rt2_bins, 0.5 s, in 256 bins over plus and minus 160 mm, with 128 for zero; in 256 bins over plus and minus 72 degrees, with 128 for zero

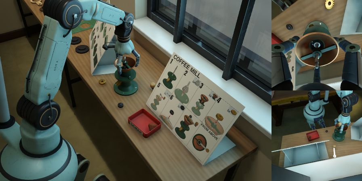R 462 40 151, 0 0 -100, 95 32 0, 94, tips 0 -59 146, 45 26 146, -45 28 147. Camera -315 -752 988, 54 50 -67, 68 -74 -1

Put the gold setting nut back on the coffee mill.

0 128 128 128 128 128 128 24 128 118 128 142 136 128 115 135 128
